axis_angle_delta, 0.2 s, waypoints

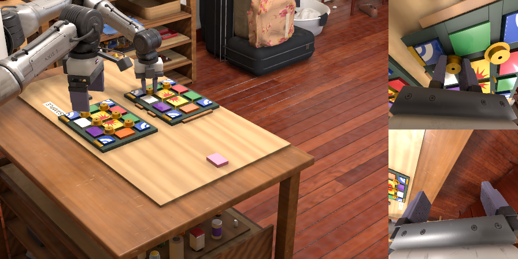R 460 -202 359, 0 0 -100, 0 -100 0, 94. L 414 486 49, 0 0 -100, 93 36 0, 26. Base. Camera 941 -1415 991, -17 85 -49, 98 19 -1

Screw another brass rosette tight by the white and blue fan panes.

right position: 0.0 0.0 0.0
left position: 0.0 0.0 0.0; rotation: 0.00 0.00 -1.00 29.9; gripper: 1.6
base: 0.0 0.0 0.0
